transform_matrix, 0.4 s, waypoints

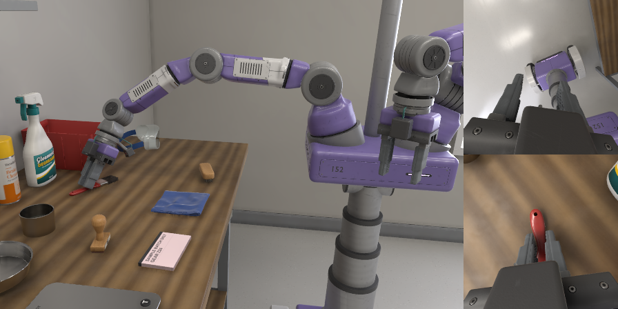R 181 -821 922, 48 -29 -83, -51 -86 0, 17. L 420 -42 1113, 0 0 -100, -58 -82 0, 51. Camera 1186 -284 1404, -93 -11 -34, -13 99 3
right matrix: 0.709 -0.514 0.483 0.181 -0.424 -0.858 -0.291 -0.821 0.564 0.002 -0.826 0.922; gripper: 0.017
left matrix: 0.816 -0.578 0.002 0.420 -0.578 -0.816 0.002 -0.042 0.000 -0.002 -1.000 1.113; gripper: 0.051

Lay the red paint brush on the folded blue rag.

right matrix: 0.709 -0.514 0.482 0.181 -0.424 -0.858 -0.291 -0.821 0.563 0.002 -0.826 0.929; gripper: 0.000
left matrix: 0.816 -0.578 0.000 0.420 -0.578 -0.816 0.002 -0.042 -0.002 -0.002 -1.000 1.113
